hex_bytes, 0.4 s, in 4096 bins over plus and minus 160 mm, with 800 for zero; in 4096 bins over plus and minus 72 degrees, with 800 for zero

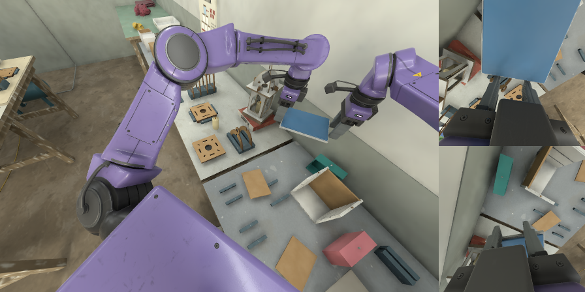R 402 384 342, 1 100 0, -44 1 -90, 44. L 232 383 426, -1 100 2, -44 1 -90, 45. Base. Camera 688, 0 81 58, 100 0 0

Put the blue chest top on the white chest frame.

8008008008008008008917FA7F87FD8008008008707888027BD
